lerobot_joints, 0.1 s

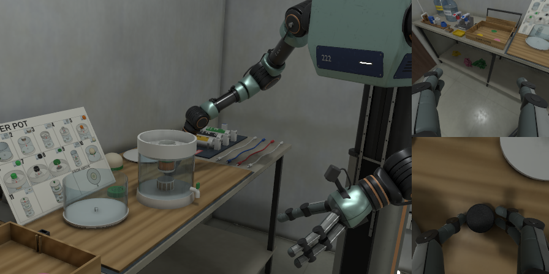R joints -22 47 82 27 -45 144, 351 -600 37, 29 -31 -90, -73 -68 0, 52, tips 0 -34 145, 12 35 147, -12 34 147. L joints -4 33 101 64 -45 51, 565 294 232, 71 -44 -55, -54 -84 -2, 126, tips 0 75 145, 12 -74 147, -12 -74 147. Torso joints 839. Base. Camera 1075 787 597, -52 -81 -27, -85 52 5
{"right_j1.pos": -22.3, "right_j2.pos": 47.1, "right_j3.pos": 81.9, "right_j4.pos": 26.9, "right_j5.pos": -44.8, "right_j6.pos": 144.1, "right_grip.pos": 41, "right_thumb_x.pos": 0.0, "right_thumb_y.pos": -34.4, "right_thumb_z.pos": 145.4, "right_index_x.pos": 11.5, "right_index_y.pos": 34.6, "right_index_z.pos": 146.6, "right_middle_x.pos": -11.5, "right_middle_y.pos": 34.5, "right_middle_z.pos": 146.6, "left_j1.pos": -4.2, "left_j2.pos": 33.5, "left_j3.pos": 101.1, "left_j4.pos": 64.2, "left_j5.pos": -45.2, "left_j6.pos": 51.2, "left_grip.pos": 100, "left_thumb_x.pos": 0.0, "left_thumb_y.pos": 75.1, "left_thumb_z.pos": 145.4, "left_index_x.pos": 11.5, "left_index_y.pos": -74.1, "left_index_z.pos": 146.5, "left_middle_x.pos": -11.5, "left_middle_y.pos": -74.1, "left_middle_z.pos": 146.5, "t1.pos": 838.8, "forward.pos": 0.0, "left.pos": 0.0, "turn_left.pos": 0.0}

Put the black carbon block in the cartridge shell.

{"right_j1.pos": -22.3, "right_j2.pos": 47.1, "right_j3.pos": 81.9, "right_j4.pos": 26.9, "right_j5.pos": -44.8, "right_j6.pos": 144.2, "right_grip.pos": 34, "right_thumb_x.pos": 0.0, "right_thumb_y.pos": -29.5, "right_thumb_z.pos": 145.4, "right_index_x.pos": 11.5, "right_index_y.pos": 29.6, "right_index_z.pos": 146.6, "right_middle_x.pos": -11.5, "right_middle_y.pos": 29.5, "right_middle_z.pos": 146.6, "left_j1.pos": -4.2, "left_j2.pos": 33.5, "left_j3.pos": 101.1, "left_j4.pos": 64.2, "left_j5.pos": -45.2, "left_j6.pos": 51.2, "left_grip.pos": 100, "left_thumb_x.pos": 0.0, "left_thumb_y.pos": 75.2, "left_thumb_z.pos": 145.4, "left_index_x.pos": 11.5, "left_index_y.pos": -74.1, "left_index_z.pos": 146.5, "left_middle_x.pos": -11.5, "left_middle_y.pos": -74.1, "left_middle_z.pos": 146.5, "t1.pos": 838.9, "forward.pos": 0.1, "left.pos": 0.0, "turn_left.pos": 0.0}
